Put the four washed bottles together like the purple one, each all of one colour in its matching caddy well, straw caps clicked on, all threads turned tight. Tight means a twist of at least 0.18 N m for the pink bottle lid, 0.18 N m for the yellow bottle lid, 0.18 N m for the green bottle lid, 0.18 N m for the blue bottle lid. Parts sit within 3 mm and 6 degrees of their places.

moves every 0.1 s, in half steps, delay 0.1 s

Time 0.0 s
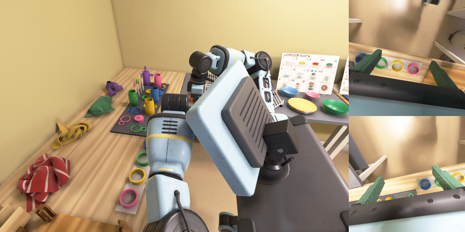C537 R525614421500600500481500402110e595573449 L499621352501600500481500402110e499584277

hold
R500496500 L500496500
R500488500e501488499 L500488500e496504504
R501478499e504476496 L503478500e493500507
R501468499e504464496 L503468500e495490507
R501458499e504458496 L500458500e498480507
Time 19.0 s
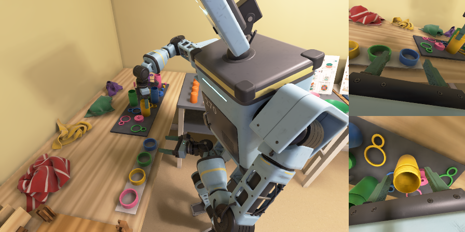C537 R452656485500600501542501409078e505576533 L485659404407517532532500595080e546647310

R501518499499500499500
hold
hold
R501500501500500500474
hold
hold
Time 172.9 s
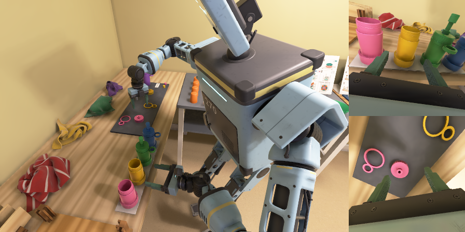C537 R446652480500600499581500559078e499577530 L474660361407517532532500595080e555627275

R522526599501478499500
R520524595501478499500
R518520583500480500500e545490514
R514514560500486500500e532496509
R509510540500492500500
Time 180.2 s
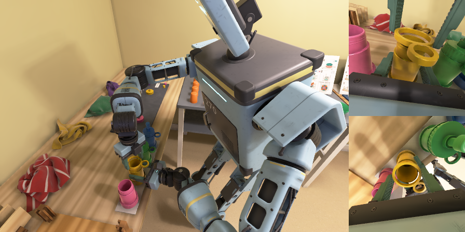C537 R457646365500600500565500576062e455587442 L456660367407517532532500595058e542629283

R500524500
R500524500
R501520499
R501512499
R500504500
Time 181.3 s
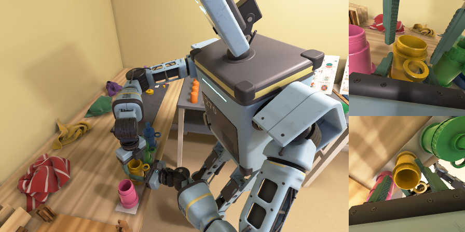C537 R457652365500600500565500576078e456591442 L456660367407517532532500595058e542629283

R500490500
R500476500
R499466501500502500500
R497466503500506500500
R484470512500514500500e495478512
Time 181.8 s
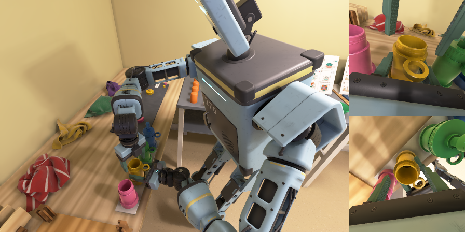C537 R457647365500600500566500575078e455589442 L456660367407517532532500595058e542629283

R463474525500522500500
R447480537500524500500
R443490541500520500500 L501500501
R447496540500520500500
R457500539500522500500
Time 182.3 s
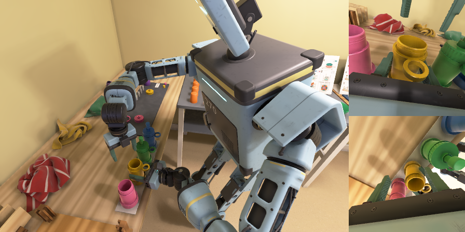C537 R445641374500600500579500561078e454585449 L456660367407517532532500595058e542629283

R465502548500526500500
R467504565500532500500
R470504583500534500500e505496574
R478504598501534499500e509494588
R489502604501532499500e516496593
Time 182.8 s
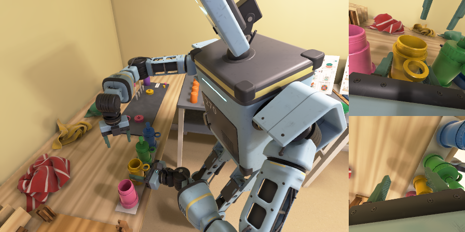C537 R435642395500600500594500533078e455584469 L456660367407517532532500595058e542629283

R496504606500530500500e523498598
R501502606500526500496e532496598
R507504607501524499500e538496593
R509502605500526500500
R511506605500528500500
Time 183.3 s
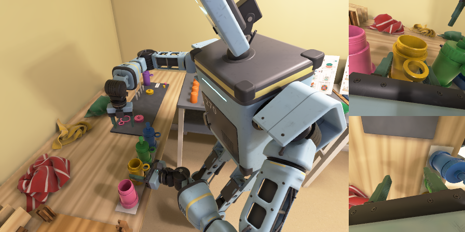C537 R436643424500600500600500507074e464583496 L456660367407517532532500595058e542629283

R513504607501530499500
R513504607501530499500
R511502605501530499500
R511502605500530500500
R511504605500532500500
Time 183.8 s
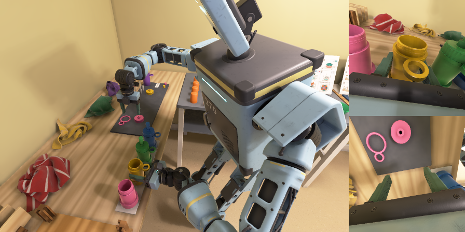C537 R439644451500600500598500481074e478582514 L456660367407517532532500595058e542629283

R513504607501532499500
R513504604501530499500
R511504605500530500500
R511504608500530500500
R511502605500530500500
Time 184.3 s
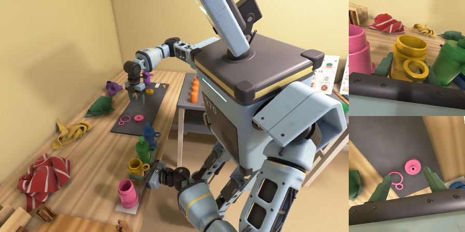C537 R442645481500600500588500453074e498577529 L456660367407517532532500595058e542629283

R511502605500532500500
R511504605501532499500e554486521
R511504605501530499500e553492517
R510504607500528500500
R511504605500528500500
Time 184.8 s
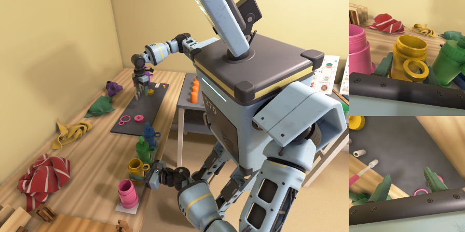C537 R446646513500600499569499427074e517572536 L456660367407517532532500595058e542629283

R513506607503524500500
R511510605503524500500
R511514605500526500500
R512520600500530500500
R511526593501532501500e499510501
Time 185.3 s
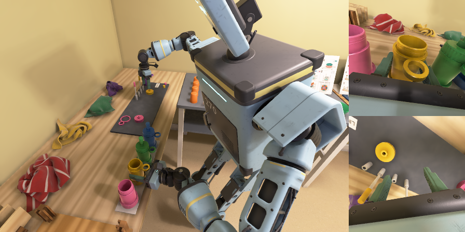C537 R449648540500600499550499414074e522570537 L456660367407517532532500595058e542629283

R509532576501534501500
R504536553500532500500
R505534530501526499500
R501524513503518500500
R500514503500512500500
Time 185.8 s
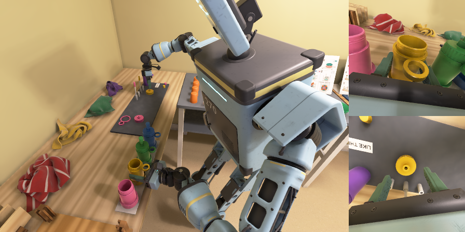C537 R451657555500600500524500403074e519572537 L456660367407517532532500595058e543629284

R500506500
hold
hold
hold
R500506500501494501500
R501514501500490500500
